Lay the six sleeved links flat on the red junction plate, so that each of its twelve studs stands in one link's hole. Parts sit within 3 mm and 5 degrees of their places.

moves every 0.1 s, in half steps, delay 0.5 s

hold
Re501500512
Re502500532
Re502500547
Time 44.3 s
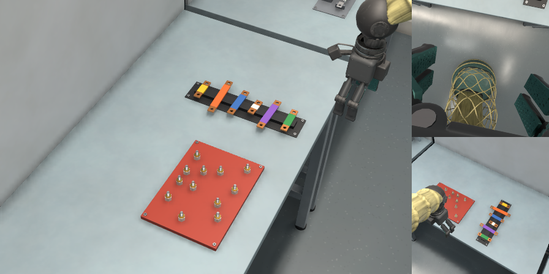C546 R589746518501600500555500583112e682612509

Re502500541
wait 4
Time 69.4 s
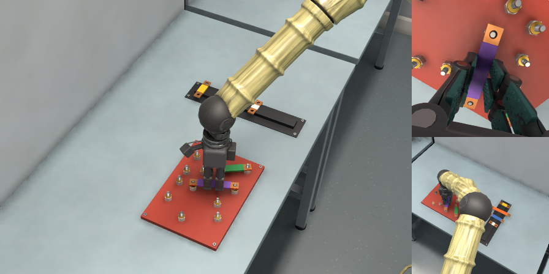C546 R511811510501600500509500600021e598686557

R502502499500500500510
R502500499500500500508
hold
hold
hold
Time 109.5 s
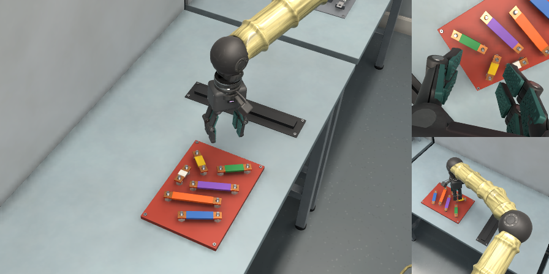C546 R516780526500600500405500468060e611689592

hold
hold
hold
hold
hold
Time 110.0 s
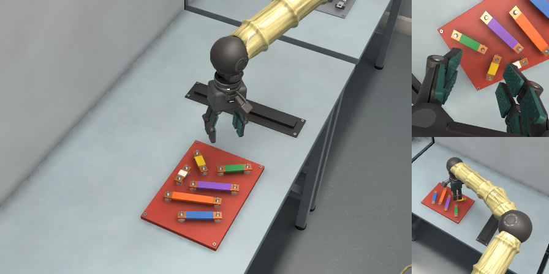C546 R516780526500600500405500468060e611689592

done
